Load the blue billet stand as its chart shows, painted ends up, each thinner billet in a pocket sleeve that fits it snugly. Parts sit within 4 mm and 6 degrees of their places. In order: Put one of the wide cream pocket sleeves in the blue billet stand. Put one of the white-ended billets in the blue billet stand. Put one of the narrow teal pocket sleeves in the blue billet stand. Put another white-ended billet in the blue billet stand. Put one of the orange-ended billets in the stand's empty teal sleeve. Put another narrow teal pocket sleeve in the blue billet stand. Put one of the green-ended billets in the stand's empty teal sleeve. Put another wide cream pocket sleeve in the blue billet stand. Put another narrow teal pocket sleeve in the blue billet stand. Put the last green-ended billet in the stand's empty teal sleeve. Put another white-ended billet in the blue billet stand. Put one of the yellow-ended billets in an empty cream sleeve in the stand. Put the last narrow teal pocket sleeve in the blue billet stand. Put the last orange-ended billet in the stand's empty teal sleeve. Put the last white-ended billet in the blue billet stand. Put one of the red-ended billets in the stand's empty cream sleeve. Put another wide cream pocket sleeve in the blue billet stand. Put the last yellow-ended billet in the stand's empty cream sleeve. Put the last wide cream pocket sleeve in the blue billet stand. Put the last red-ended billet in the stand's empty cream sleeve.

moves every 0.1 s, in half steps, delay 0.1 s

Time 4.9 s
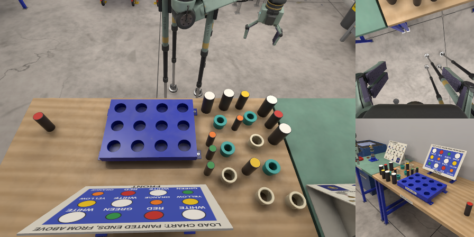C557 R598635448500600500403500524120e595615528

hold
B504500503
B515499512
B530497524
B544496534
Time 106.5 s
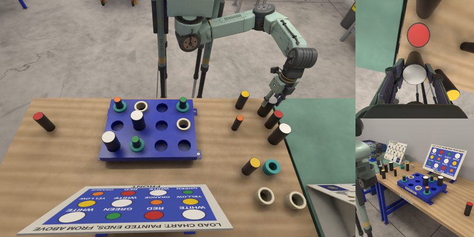C557 R610668384500600500404500471049e603621472

R459388487e485442479
R434398481e485446473
R417420475e485454470
R403444474e486460469
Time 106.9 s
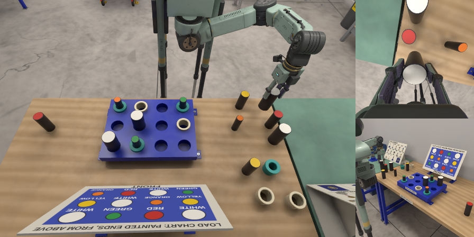C557 R600649381500600500404500471049e600611467

R396454476e485464467
R389464477e491478459
R390470478e497494450
R389474480e495492449
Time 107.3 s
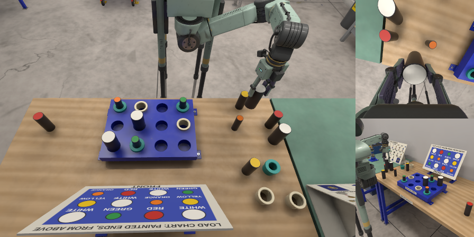C557 R578642376500600500404500471049e598607459

R391476486
R388474488e488488445
R386474491e487494438
R390476493e481484440
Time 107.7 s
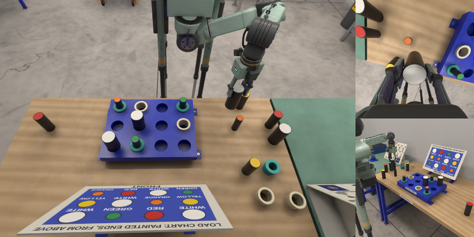C557 R555639373500600500404500471049e596605447

R390476495e471468447
R390474501
R387474504e469484433
R387474507e466492425
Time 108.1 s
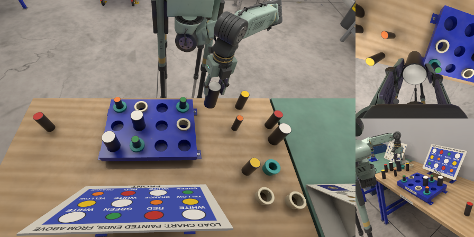C557 R532636373500600500404500471049e590600435

R388478508e463502416
R389482512e456494423
R391488514e453502420
R394504517e450500429
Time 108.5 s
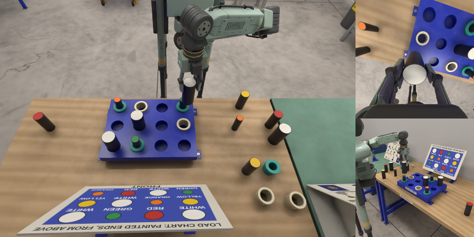C557 R509634374500600500404500471049e581600418

R402522517e454512430
R423542516e464526437
R440556513e477530450
R469556508e489520474
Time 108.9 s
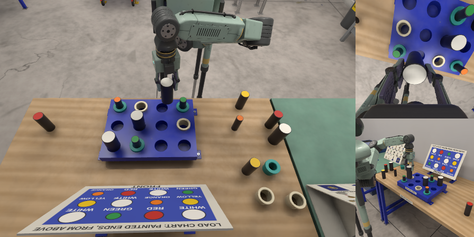C557 R490642378500600500404500472049e573604405

R487542504e499512490
R499520501e503508497
Re503502500
hold
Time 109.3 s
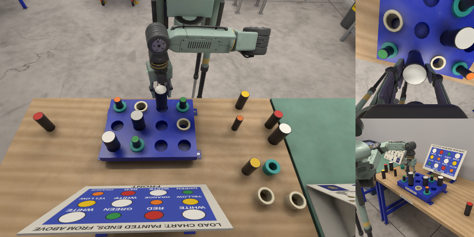C557 R487651378500600500404500471049e573606404

hold
hold
hold
R500496503
R500500503
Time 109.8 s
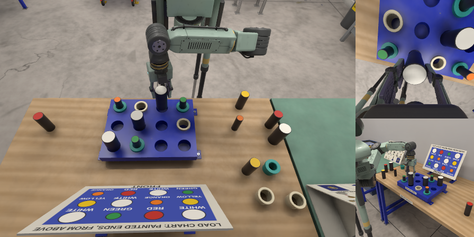C557 R487652378500600500404500471049e573607404

R500504503
R499504501
R500506500
R500508500
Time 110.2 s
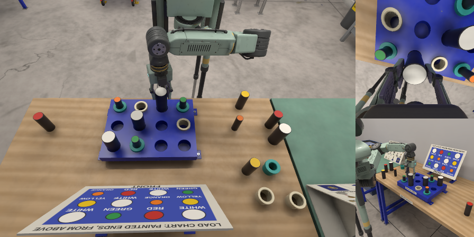C557 R487655379500600500404500471049e573608403

R501518501
R500526503e504508499
R500520503e503506500
R501506501e501500501
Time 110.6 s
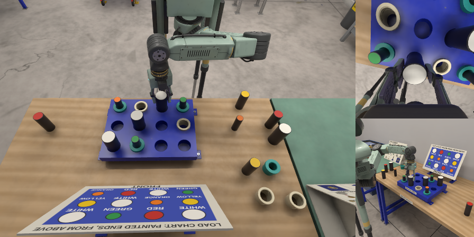C557 R487661379500600500404500472049e574610402

R501494501e500500500
Re500498500
hold
hold
R500502500499500499514
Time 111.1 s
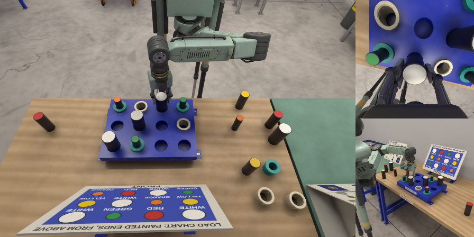C557 R487662379500600500404500472049e574611402

R500500500499500499513
hold
R500494500
R501476501
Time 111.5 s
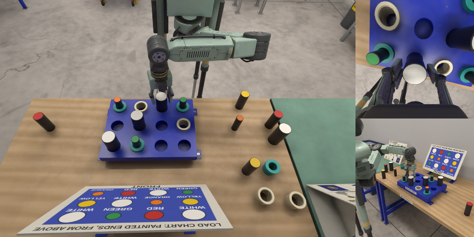C557 R487662379501600499404500471062e574610402

R500456500
R499446493
R499450484e489478503
R513468476e498488507
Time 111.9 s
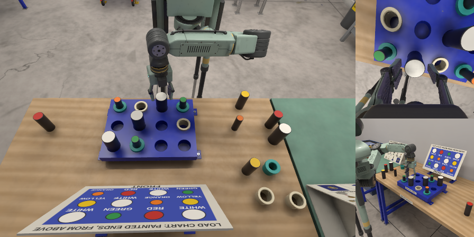C557 R487653378500600499404500471062e572607403

R532482472e517502514
R563494481e541516530
R586498494e559524549
R602502507e568532562
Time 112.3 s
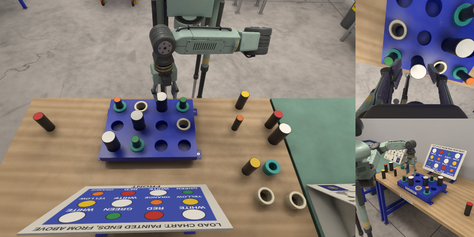C557 R496649373500600499404500472062e579609409

R604506513e567534569
R604510519e564532577
R606512523e556510596
R604512524e549502603
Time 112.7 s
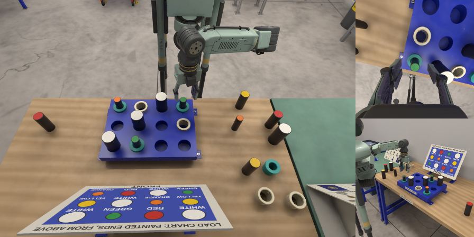C557 R517651376500600499404500472062e593615425

R601512524e538492608
R601512524e532504602
R604512527e525502604
R603510528e520502604
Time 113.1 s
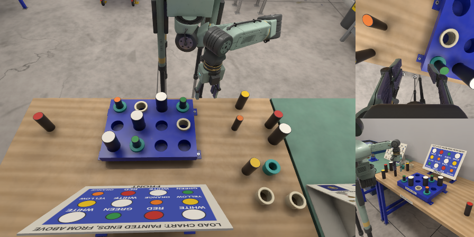C557 R539653381500600499404500472062e600615447

R604512530501500499500e513506596
R600512528e504498593
R601512530e500502586
R601510530e499508576
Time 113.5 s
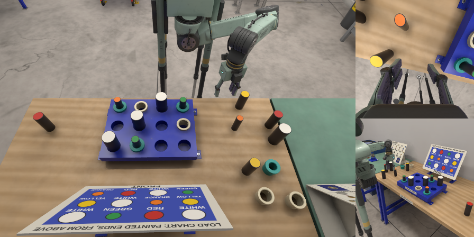C557 R560656387500600499404500472062e602616467

R600512531e492498575
R586510525e489492558
R566506519e494500540
R538504510
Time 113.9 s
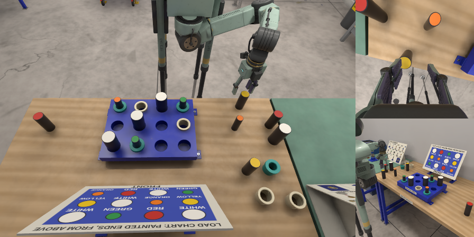C557 R579658393500600500404500472062e601617479

R513502504
hold
hold
R500516497500500500494
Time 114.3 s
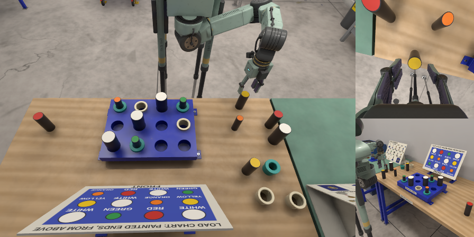C557 R582659394500600500404500472062e601617480

R500534497
R501550499
R500552500
R500546500e503516503
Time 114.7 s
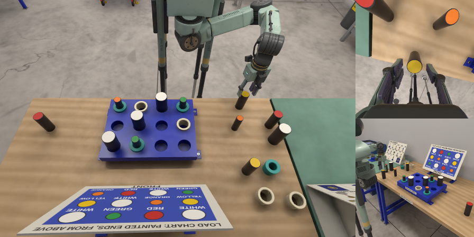C557 R582666393500600500404500472056e602622480

R500530500
R500516500
hold
hold
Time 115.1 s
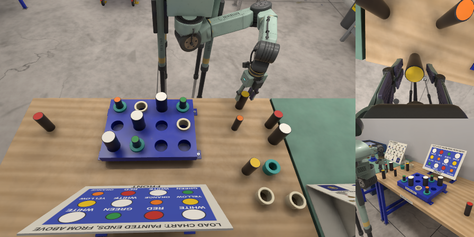C557 R582672393500600500404500472056e602623481

hold
R500498500500500500473
hold
R500500500
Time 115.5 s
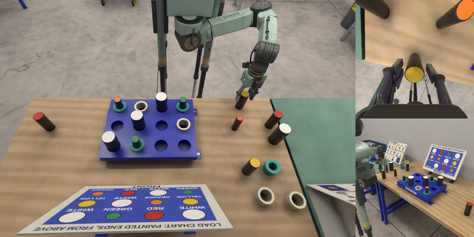C557 R582671393500600500404500472050e602623481

hold
hold
hold
hold
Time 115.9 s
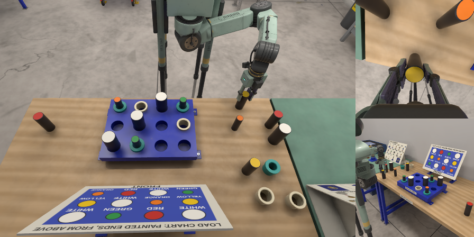C557 R582671393500600500404500472039e602623481

hold
R499488499
R497464497
R482444490
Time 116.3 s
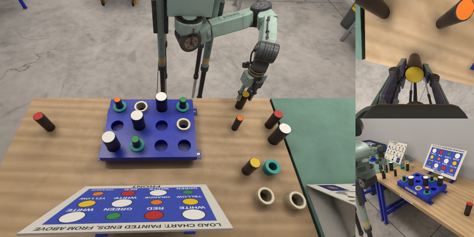C557 R582670393500600500404500472039e602622480

R456440478
R433444465e494454445
R416450453e493450429
R407458450e489452419
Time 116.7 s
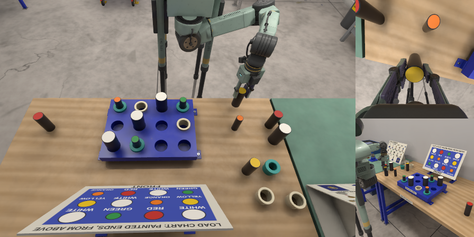C557 R570659386500600500404500472038e601614470

R405466450e486458416
R403470449e480458416
R405470448e482478404
R405470448e480492396
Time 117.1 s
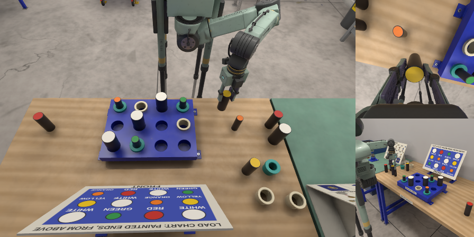C557 R550653376501600500404501472038e598607451

R403472449
R403474449e465492398
R403474449e459500395
R403480449e452494402
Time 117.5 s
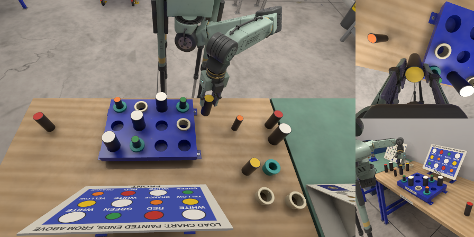C557 R530649365501600500404501472038e591606429

R403486449e443482413
R417496458e450492426
R442508469e470520440
R469512483e488530459
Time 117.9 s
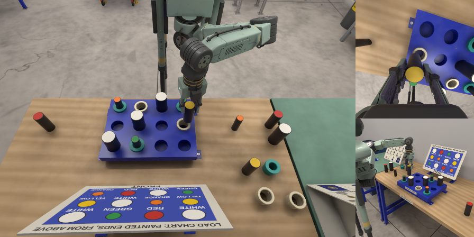C557 R513649357501600500404501472038e581605413

Re496518482
hold
hold
R500494500
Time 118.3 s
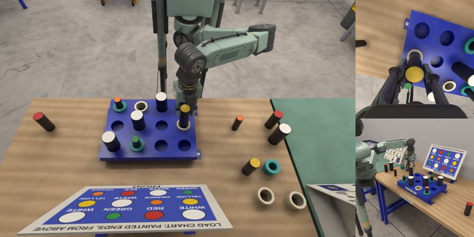C557 R511650356500600500404500472038e581608411

hold
R499498501
R499504501
R500508500
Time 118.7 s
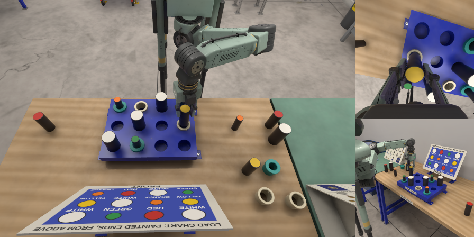C557 R511651356500600500404500472038e581609411

R500510500
R500510500
R500512503
R501520501
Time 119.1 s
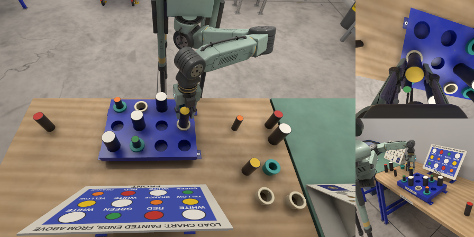C557 R511655356500600500404500472038e581610410

R501528501
R500530500e506510500
R499530501e506510500
R499520501e503506500
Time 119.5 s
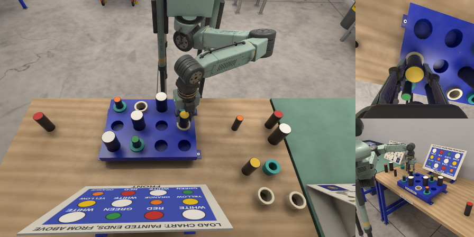C557 R511662356500600500404500472038e582613410

R499510501
hold
hold
R501502501500500500536
R501500501
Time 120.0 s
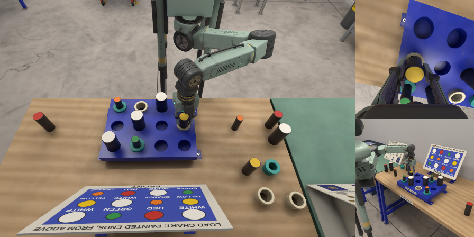C557 R511664356500600500404500472038e583614410

R501498501
R500492500
R500476500
R501456499
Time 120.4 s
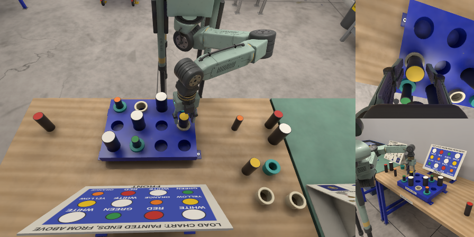C557 R511663356500600500404500472063e582613410

R509448494
R521450490
R548466478e508490517
R575480466e517498523
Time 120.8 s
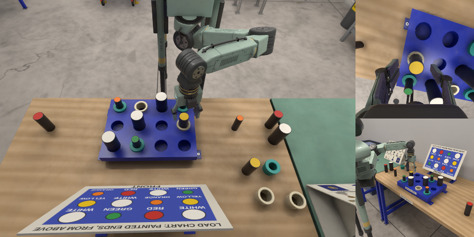C557 R514653354500600499404500472075e582610412

R590494458e519510520
R595502455e520516517
R600508453e517516514
R601508455
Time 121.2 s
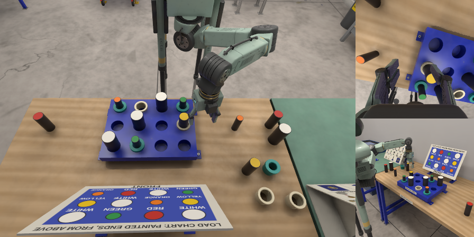C557 R533652345500600500404500472075e586613416

R598510455
R597512453
R600512453e503512497
R598510455e499508493
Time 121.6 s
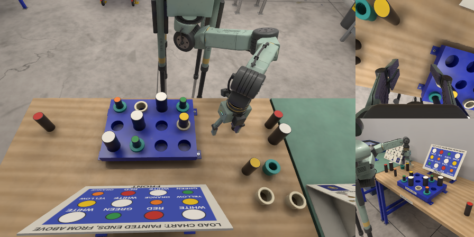C557 R553654336499600500404499472075e588617416

R600510453e495510486
R598512452e489508480
R597512453e485506476
R598510452e478506466
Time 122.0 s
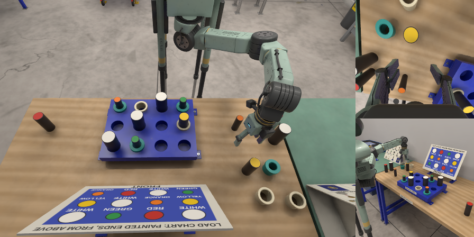C557 R574656326499600500404499472075e586619412

R597510453499498499500e470508457
R594510453e458508448
R580508459e451506444
R564508466e447504445
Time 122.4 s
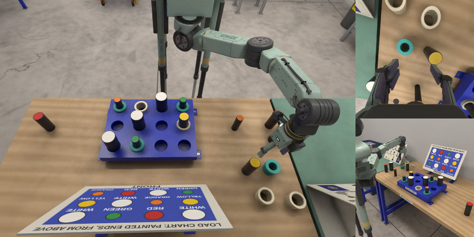C557 R593658317499600501404499471075e577620401

R537504481
hold
R501498496
hold
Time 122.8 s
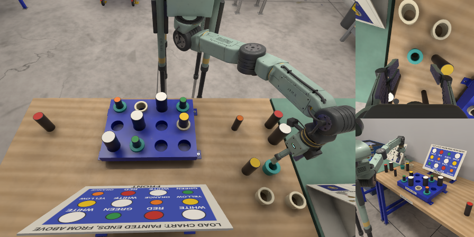C557 R600659314499600500404499471075e573621397

hold
hold
hold
R499528499
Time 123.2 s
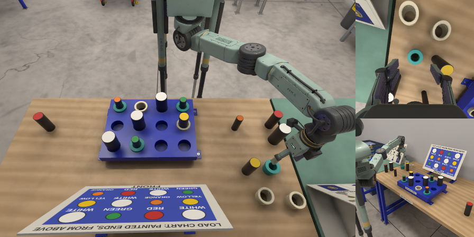C557 R600659314500600500404500471075e573621397

R496558499
R499586499
R500588500
R500574500
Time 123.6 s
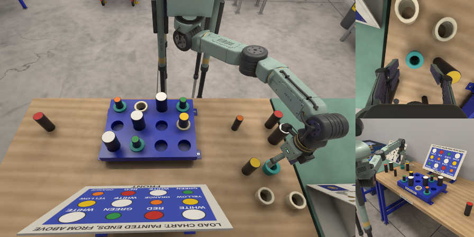C557 R600672313500600500404500471075e579629400

R500550500e513518510
R500524500
hold
R500500500
